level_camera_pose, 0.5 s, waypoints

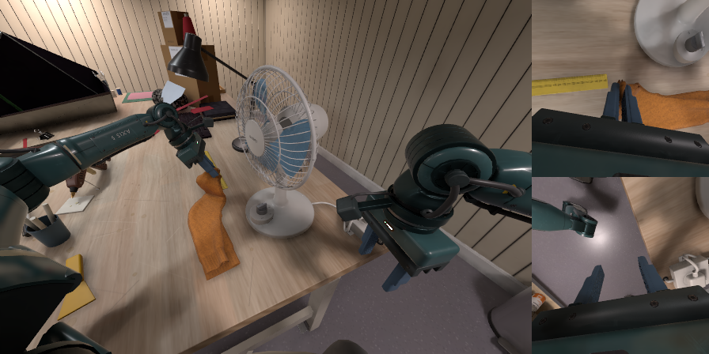R 190 316 181, 0 100 0, -20 0 98, 55. L -164 350 510, 48 88 8, 17 0 -99, 6. Base. Head 20 36. Camera 1204, 0 59 81, 100 0 0
R548579295500600500480500598055 L459588378548588508517500401006 B500500500 E500500

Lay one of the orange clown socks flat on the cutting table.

L454582358543590499496500400006
